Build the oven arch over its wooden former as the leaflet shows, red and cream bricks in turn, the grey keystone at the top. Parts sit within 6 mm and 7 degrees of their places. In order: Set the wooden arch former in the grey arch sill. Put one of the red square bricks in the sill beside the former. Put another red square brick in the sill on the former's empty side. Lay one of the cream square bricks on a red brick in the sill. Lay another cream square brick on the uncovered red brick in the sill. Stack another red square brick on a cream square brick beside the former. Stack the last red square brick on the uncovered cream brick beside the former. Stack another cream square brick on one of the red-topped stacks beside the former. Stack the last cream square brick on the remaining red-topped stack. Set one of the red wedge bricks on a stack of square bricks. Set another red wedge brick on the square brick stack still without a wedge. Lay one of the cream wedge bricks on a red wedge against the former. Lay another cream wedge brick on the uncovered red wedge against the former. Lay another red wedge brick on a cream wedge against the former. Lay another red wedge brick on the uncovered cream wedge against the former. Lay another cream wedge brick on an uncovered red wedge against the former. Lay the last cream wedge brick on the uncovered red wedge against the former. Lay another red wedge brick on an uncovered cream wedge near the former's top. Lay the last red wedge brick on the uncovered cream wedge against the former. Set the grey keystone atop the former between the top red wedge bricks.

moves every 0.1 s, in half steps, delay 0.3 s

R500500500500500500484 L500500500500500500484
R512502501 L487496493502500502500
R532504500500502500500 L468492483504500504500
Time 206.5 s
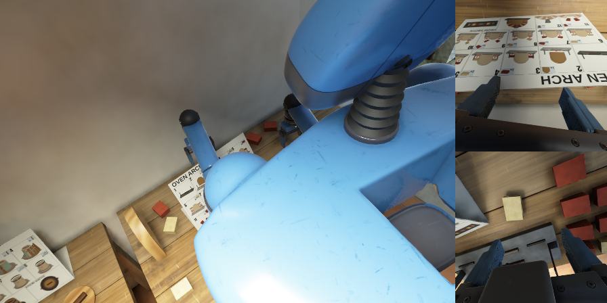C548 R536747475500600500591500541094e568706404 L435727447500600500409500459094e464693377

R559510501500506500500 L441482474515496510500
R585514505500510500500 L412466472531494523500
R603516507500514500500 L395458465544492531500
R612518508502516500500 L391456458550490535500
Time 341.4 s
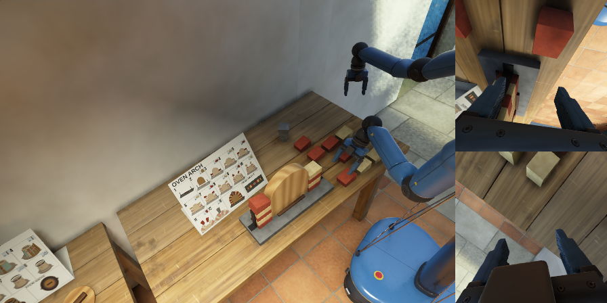C548 R630755554497597475401500514078e669687499 L591771446455586475555504417078e625715383

hold
hold
hold
L498520498
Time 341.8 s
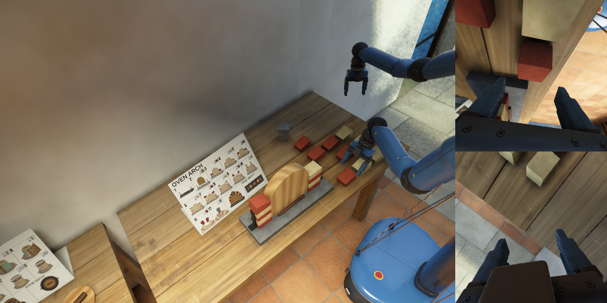C548 R630755554497597475401500514078e669687499 L598777448458586472556500417078e626714386

L494540497
L491552495
L491554495
L493548493
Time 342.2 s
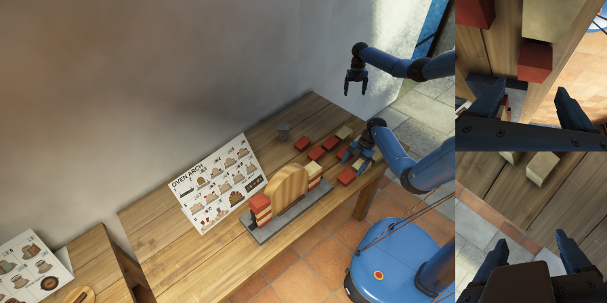C548 R630755554497597475401500514078e669687499 L597780448458586472556500417078e625714386

L493538495502500498464
L496522498
L500508500500500500500
hold
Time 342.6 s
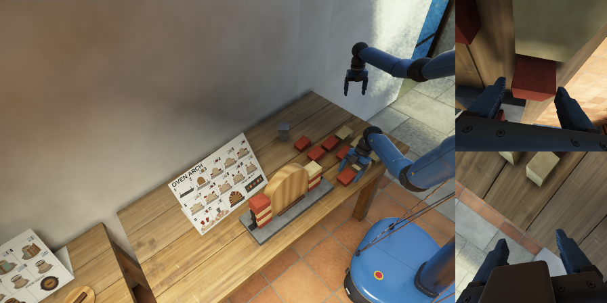C548 R630755554497597475401500514078e669687499 L595791447458586471556500417078e625714388

L500500500
hold
hold
hold
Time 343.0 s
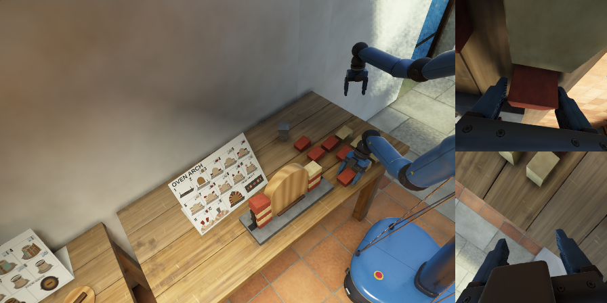C548 R630755554497597475401500514078e669687499 L595793447459587472556500417060e625713389

hold
L500474500
L500448500
L494426501500500502500
L486410500499500508500
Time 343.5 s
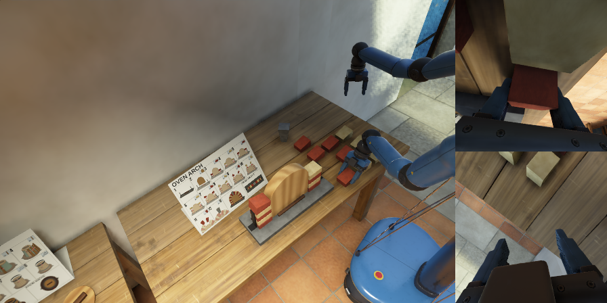C548 R630755554497597475401500514078e669687499 L595791447459587472556500417059e625714388

L470394501500502516500
L454384503500504522500
L438384503500502520500
L426392500500500516500
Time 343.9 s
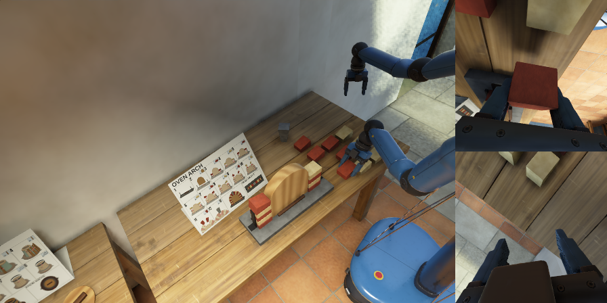C548 R630755554497597475401500514078e669687499 L592772447454584473555503417059e625715384

L409416492498500504500
L396444486499498490500
L393472482498498482500
L403490483500498482500
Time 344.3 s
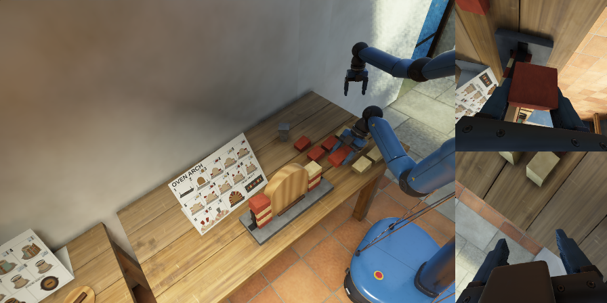C548 R630755554497597475401500514078e669687499 L575750446446580473554509416059e622715384

L428502486500498486500
L457504491499498492500
L481502496500500496500
L496498498
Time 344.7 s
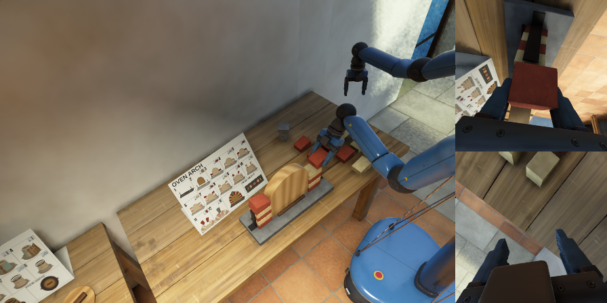C548 R630755554497597475401501514078e669687499 L555747442457586472556501417059e614713388

hold
L502498500
hold
hold
